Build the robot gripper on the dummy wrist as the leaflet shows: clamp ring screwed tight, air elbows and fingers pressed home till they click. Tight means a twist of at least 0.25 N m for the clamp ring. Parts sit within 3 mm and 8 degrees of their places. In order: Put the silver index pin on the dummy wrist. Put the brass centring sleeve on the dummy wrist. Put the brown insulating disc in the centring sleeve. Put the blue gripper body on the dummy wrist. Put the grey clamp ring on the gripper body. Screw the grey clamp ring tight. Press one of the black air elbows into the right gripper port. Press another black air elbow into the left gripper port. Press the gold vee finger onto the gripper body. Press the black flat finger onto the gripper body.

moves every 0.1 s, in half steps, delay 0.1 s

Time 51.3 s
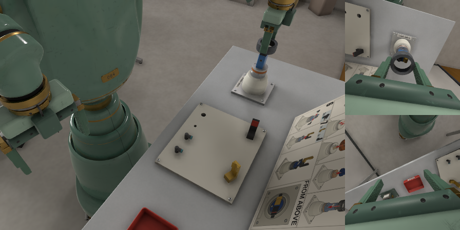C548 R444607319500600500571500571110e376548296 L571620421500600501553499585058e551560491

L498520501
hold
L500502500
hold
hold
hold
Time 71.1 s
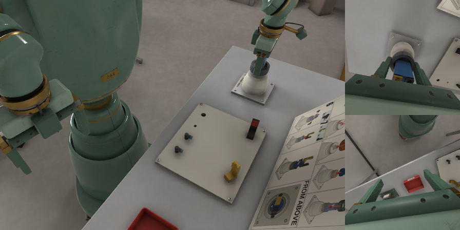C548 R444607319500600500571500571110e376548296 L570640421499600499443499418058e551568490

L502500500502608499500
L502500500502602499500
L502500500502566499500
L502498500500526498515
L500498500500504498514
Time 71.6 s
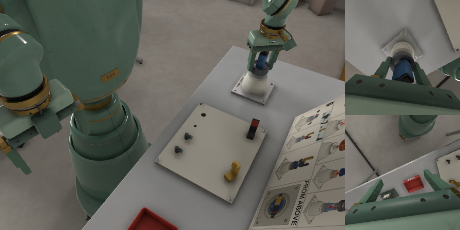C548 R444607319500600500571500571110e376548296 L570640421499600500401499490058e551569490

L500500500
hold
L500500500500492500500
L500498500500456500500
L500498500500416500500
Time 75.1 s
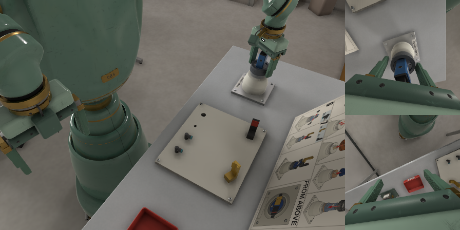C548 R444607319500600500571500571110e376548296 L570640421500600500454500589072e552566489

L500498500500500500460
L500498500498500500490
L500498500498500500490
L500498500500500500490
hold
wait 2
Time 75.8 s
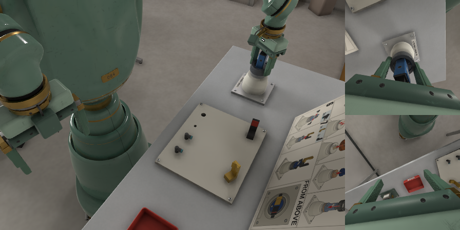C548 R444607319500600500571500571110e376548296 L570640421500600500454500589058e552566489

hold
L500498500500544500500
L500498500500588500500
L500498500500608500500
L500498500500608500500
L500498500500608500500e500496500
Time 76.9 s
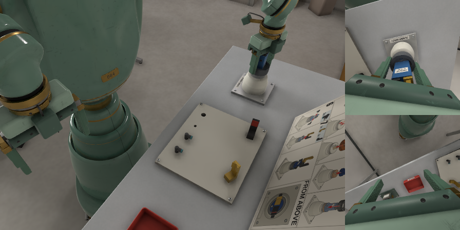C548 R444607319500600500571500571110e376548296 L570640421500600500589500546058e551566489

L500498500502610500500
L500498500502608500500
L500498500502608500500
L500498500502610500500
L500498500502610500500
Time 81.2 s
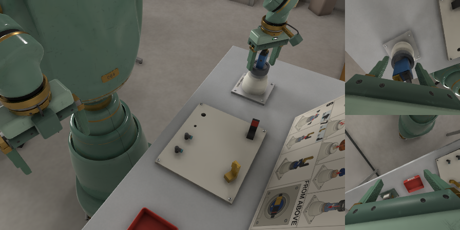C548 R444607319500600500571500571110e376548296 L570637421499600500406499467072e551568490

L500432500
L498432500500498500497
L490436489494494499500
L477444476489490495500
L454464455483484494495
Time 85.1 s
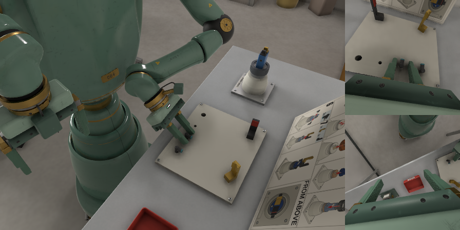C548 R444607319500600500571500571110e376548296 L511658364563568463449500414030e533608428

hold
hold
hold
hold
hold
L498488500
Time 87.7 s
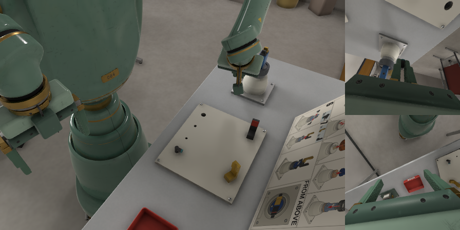C548 R444607319500600500571500571110e376548296 L551633408525580554409500542010e558561442

L525494533515514491500
L514498520
L504500507502502499500
hold
hold
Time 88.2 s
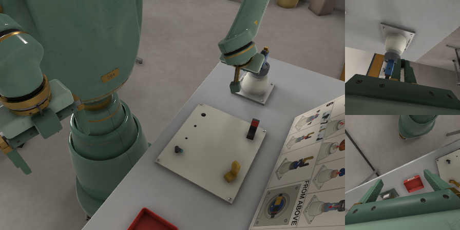C548 R444607319500600500571500571110e376548296 L556632414535573559414500551010e558560443

hold
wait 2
L502498500
L506498500
L509498498
L509498498
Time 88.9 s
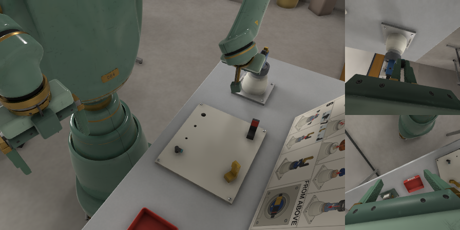C548 R444607319500600500571500571110e376548296 L557632414535573559414500551010e558560443

L511498497
L511498497
L511498497
L509498496
L509498496
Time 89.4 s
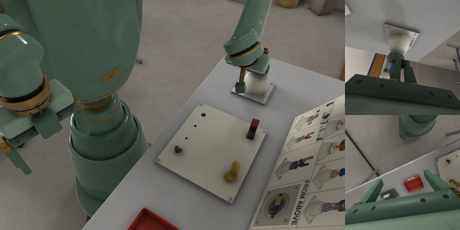C548 R444607319500600500571500571110e376548296 L560632413535573559414500551010e558560443

L511498497
L511496499
L511498499
L511498499
L510498501
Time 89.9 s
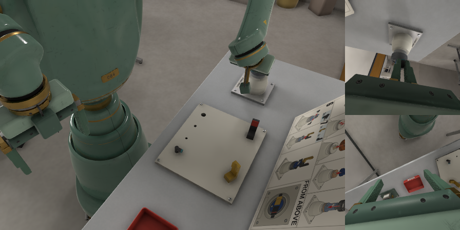C548 R444607319500600500571500571110e376548296 L562632412535573559414500551010e558560443

L510498502
L509498504
L508498508
L506498510
L506500510
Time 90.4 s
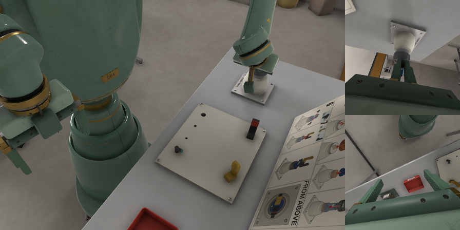C548 R444607319500600500571500571110e376548296 L565631413535573559414500551010e558560445

L506500510
L506500510
L503498511
L503498511
L507496512
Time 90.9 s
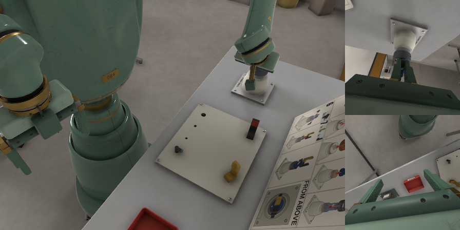C548 R444607319500600500571500571110e376548296 L566632415535574558414500552010e559561448

L509496515
L509496515
L509496515
hold
hold
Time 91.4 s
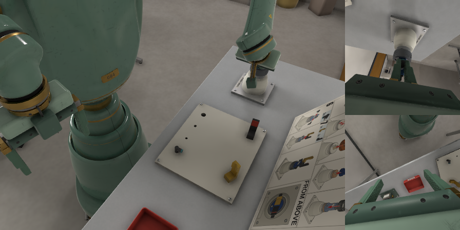C548 R444607319500600500571500571110e376548296 L567632416534574558414500552010e559561450

L501498502
L501498496
L499498496
hold
hold
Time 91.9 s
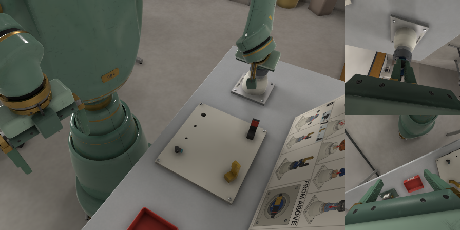C548 R444607319500600500570500571110e376548296 L567632416535573559414500551010e559561449

L500498500500500500516
L502498500
hold
hold
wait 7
L492486492
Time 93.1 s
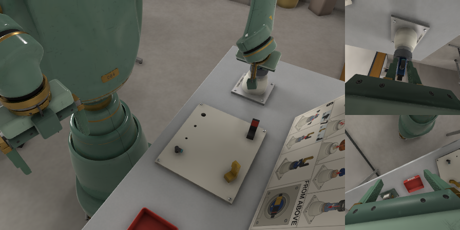C548 R444607319500600500571500571110e376548296 L567632416535573559414500551026e559561449

L483474477498498500500
L465470458486484507500
L448478446472468514500
L434490436459456516500
L423502429453452515500
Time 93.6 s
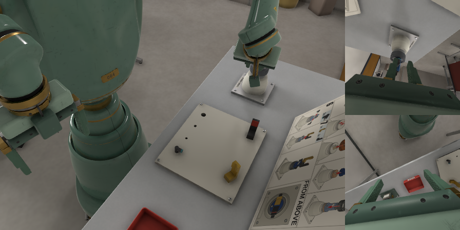C548 R444607319500600500571500571110e376548296 L559626407522582552408501538026e559557445

L418510426450450512500
L416512423449450508503
L420516424448450503500
L422518425448450501500
L424518425448450495500
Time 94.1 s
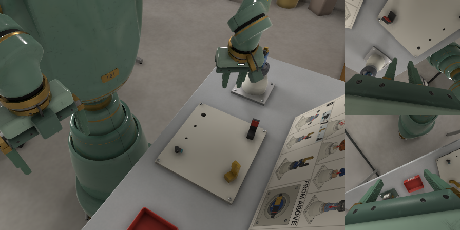C548 R444607319500600500571500571110e376548296 L538630387501599516400501495029e559561447

L426520424447448489500
L428522424448448485500
L430524427451450481500
L429524430452450478500
L433526431455450474500
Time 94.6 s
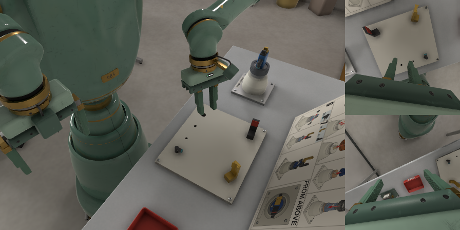C548 R444607319500600500571500571110e376548296 L520636369516596476413502451029e557570440

L436528436458450469500
L441532440461450465500
L449538450466456465500
L460542463471462468500
L476536482481476479500
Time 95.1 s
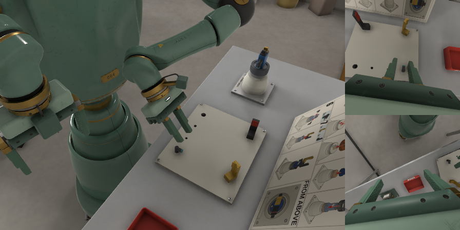C548 R444607319500600500571500571110e376548296 L506645354554575462441501419029e540584412

L489528495490488489500
L498516501497496495500
hold
hold
hold
L500500500
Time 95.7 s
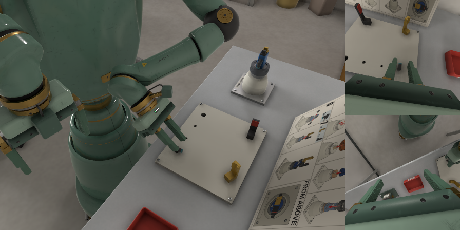C548 R444607319500600500571500571110e376548296 L504650352563568462448500414029e530591406

hold
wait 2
L502518500
L502538500
L501542502
L500532502
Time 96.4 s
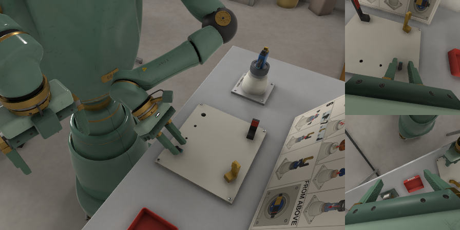C548 R444607319500600500571500571110e376548296 L504655352563568462449500414029e529593406

L500516502
hold
hold
hold
L498500500500500500471
hold
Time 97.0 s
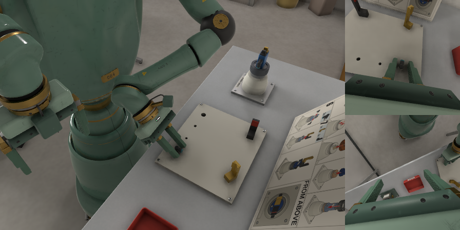C548 R444607319500600500571500571110e376548296 L504658352563568462449500414029e529594407

hold
hold
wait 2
L498488500
L499476498500500502500
L505466497501496504500
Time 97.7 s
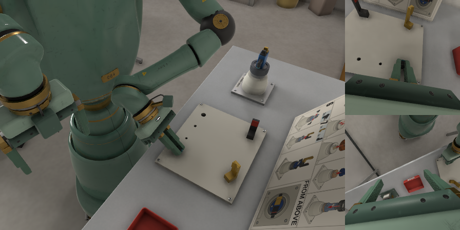C548 R444607319500600500571500571110e376548296 L504657353563568463449500414010e529594407

L517460496504488509500
L540450506510478519500
L560442517512470526500
L576444534513466532500
L583450548512464534500
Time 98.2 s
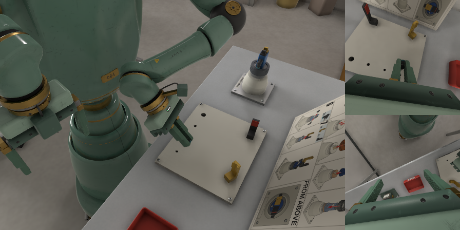C548 R444607319500600500571500571110e376548296 L511646353558578475461499408010e536587410

L584458560510462535500
L582464566507462537500
L581470570505462536500
L581474572503462538500
L578476573501464537500
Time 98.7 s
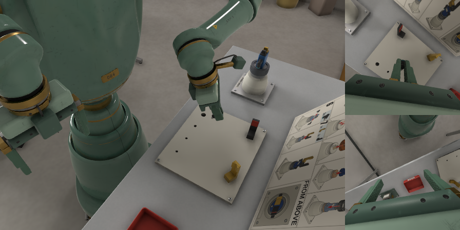C548 R444607319500600500571500571110e376548296 L532635368535594497493499400010e552577431

L576478575499464537500
L576482575495462536500
L574484574493462535500
L574484574491464535500
L572486574489464534500
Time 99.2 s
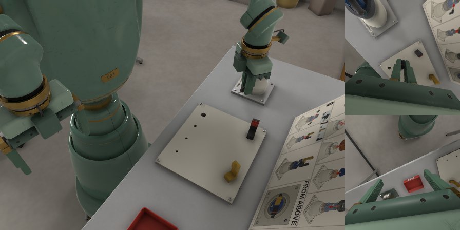C548 R444607319500600500571500571110e376548296 L552630387502600500526499404010e558572459

L572488576485464533500
L572488576483464533500
L572490576480464530500
L569494577480462530500
L567498579477462527500
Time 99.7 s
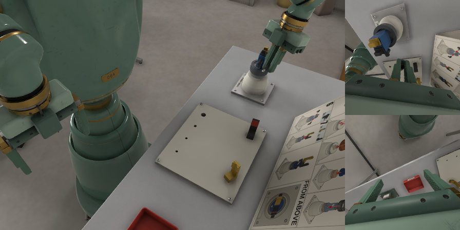C548 R444607319500600500571500571110e376548296 L571627406474595482556500417010e554569481

L564500580475464527500
L558506581473464524500
L546514578474466522500
L520524561477472517500
L493528537483478512500
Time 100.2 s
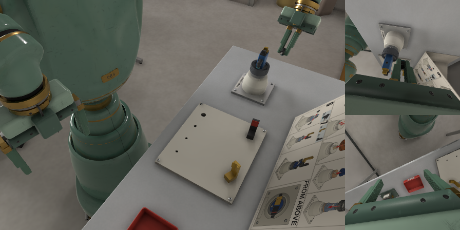C548 R444607319500600500571500571110e376548296 L587628426464580451580500440010e549568493

L481520510490488506500
L484508492
L490502489
hold
hold
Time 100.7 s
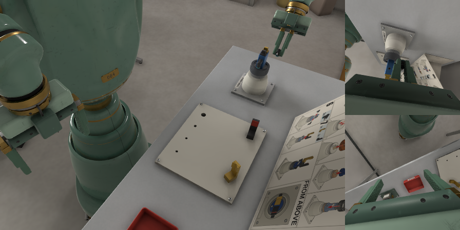C548 R444607319500600500571500571110e376548296 L585632429465573441586500448010e546568498

hold
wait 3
L498498501
L493498502
L489498503
L487498503
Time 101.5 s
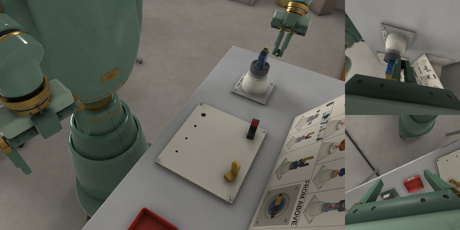C548 R444607319500600500571500571110e376548296 L585632429465573442585500448010e546567499

L489498503
L489498503
L489498503
L489498503
L489500503
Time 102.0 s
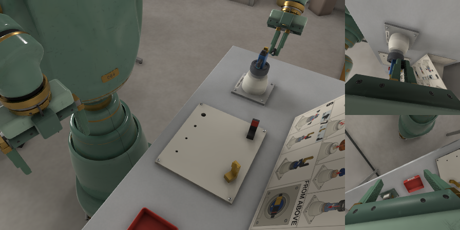C548 R444607319500600500571500571110e376548296 L582632430465573442586500448010e545566501

L489500503500502502500
L489498503
L489498503
L487498503
L487498501
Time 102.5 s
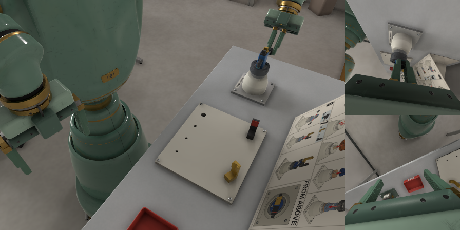C548 R444607319500600500571500571110e376548296 L579632431464573442585500448010e544564502

L488498497
L489498495500502500500
L491498494
L494498492
L494500490
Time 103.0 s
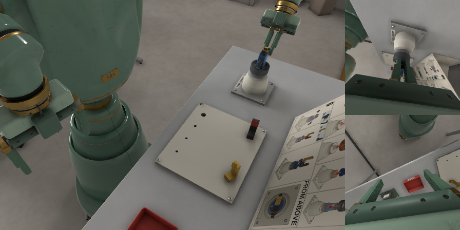C548 R444607319500600500571500571110e376548296 L576632430463573442585500447010e543564503

L494500490
L494498490
L492496490
L491496487
L491496487
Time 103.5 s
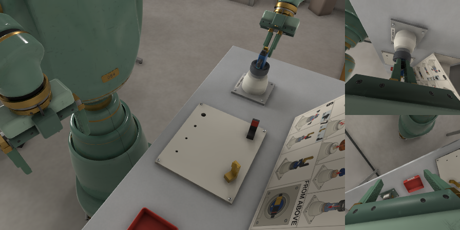C548 R444607319500600500570500571110e376548296 L575632428464573443585500447010e543564503

L489496485
L488496483
L490496483
L491496487
hold
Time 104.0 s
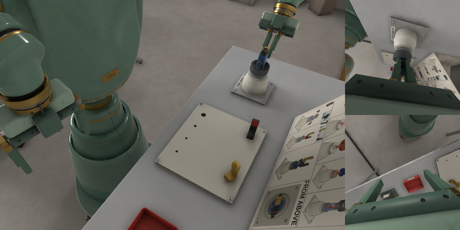C548 R444607319500600500570500571110e376548296 L574632427464574443585501447010e544564503

hold
L494498492
L497498495
L498498500
L501498502
hold
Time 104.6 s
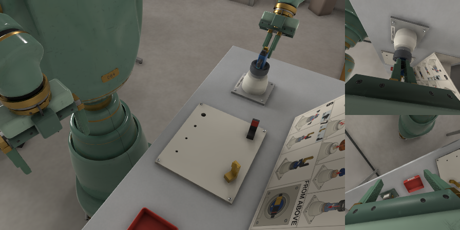C548 R444607319500600500571500571110e376548296 L574632427464573442585500447010e544564503

hold
hold
L500498500500498500516
hold
L500500500500500500500
L498500500
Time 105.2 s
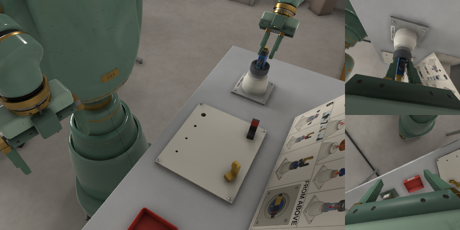C548 R444607319500600500571500571110e376548296 L574632427464573442585500447026e544564503

hold
hold
hold
hold
L507486512
L514468520
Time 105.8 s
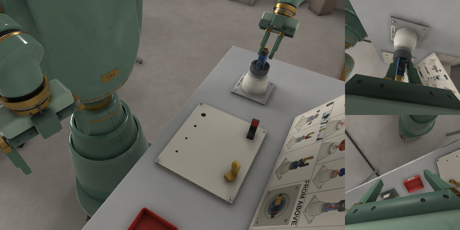C548 R444607319500600500571500571110e376548296 L574632427463573442585501447026e544564503

L511448515505502497500
L502436499510506494503
L488436466513510491500
L477444436513512489500
L466462413515512489500
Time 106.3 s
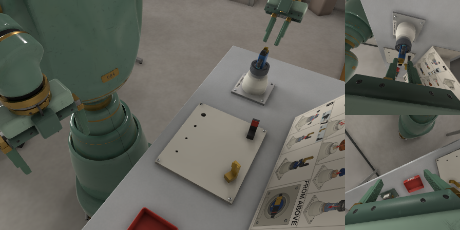C548 R444607319500600500571500571110e376548296 L574618425465578449582500443026e543561504

L463478402515512489503
L459494399516512487500e541528426
L459502399516512487500e539524419
L459508399514512487500
L459512399514512487503
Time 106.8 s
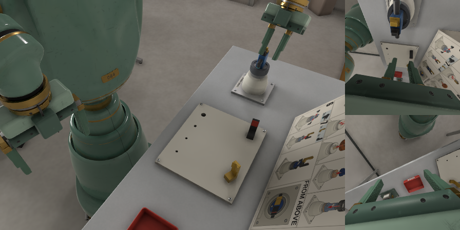C548 R444607319500600500571500571110e376548296 L564615400469588465575501434031e552567489

L458518399514512487500
L459520399514512487500
L459524401512512485500
L460526403512512485503
L460528403512512485500
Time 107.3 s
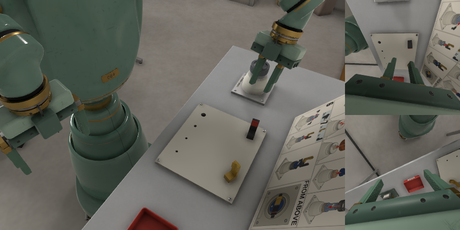C548 R444607319500600500571500571110e376548296 L554620374477595480567500426037e558573461

L460530403512512485500
L460534403510512484500
L460538405510512484500
L462542406510512484500
L465546411510512484503
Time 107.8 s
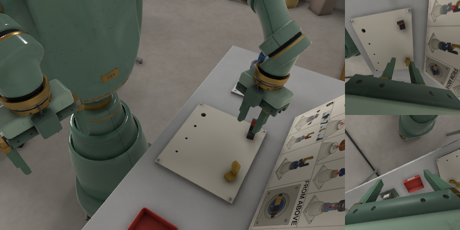C548 R444607319500600500571500571110e376548296 L543629349489599493559501419037e552575429

L468550422510512486500
L474552440507510487500
L486546466504506491500
L495534488
L502520500499502498500
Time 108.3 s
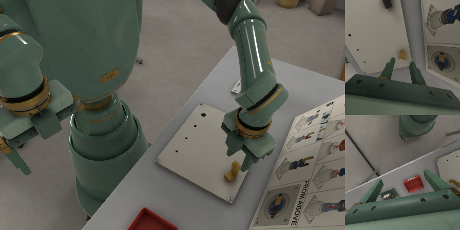C548 R444607319500600500570500571110e376548296 L537641333499600501552501415040e537579406

hold
hold
hold
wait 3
L496518501500498500500
L492538500500496500500
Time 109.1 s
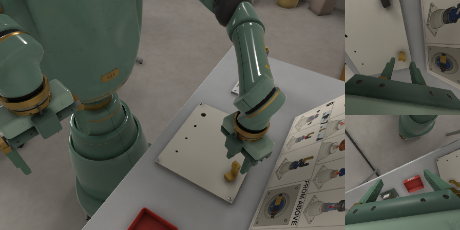C548 R444607319500600500571500571110e376548296 L537643333500600500552500414040e536580406

L492550500500496500500
L496552501
L500552502
L500548502
L500534500
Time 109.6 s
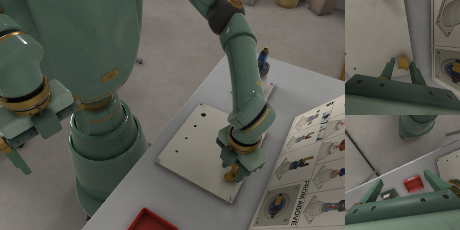C548 R444607319500600500571500571110e376548296 L536655333500600500553500416040e532586404

L498518500
L500506500
hold
hold
hold
L500500500500500500460
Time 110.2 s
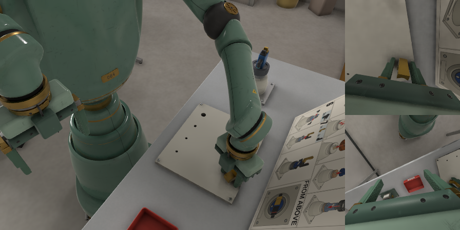C548 R444607319500600500571500571110e376548296 L536660333500600500553500416040e530588404

hold
hold
hold
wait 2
L501478504500498500500
L503456513500496500500
